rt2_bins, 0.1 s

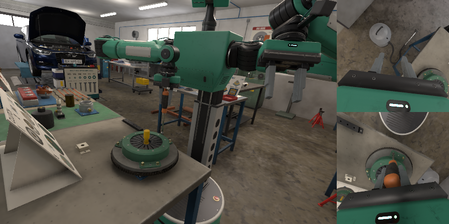R 383 17 239, 0 -1 -100, -51 86 -1, 29. L 502 456 384, 43 21 -88, 42 -91 0, 45. Base. Camera 948 489 445, -74 -59 -33, -64 76 9

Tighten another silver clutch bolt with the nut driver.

0 128 128 128 128 128 87 254 128 128 128 128 128 128 150 128 128 128
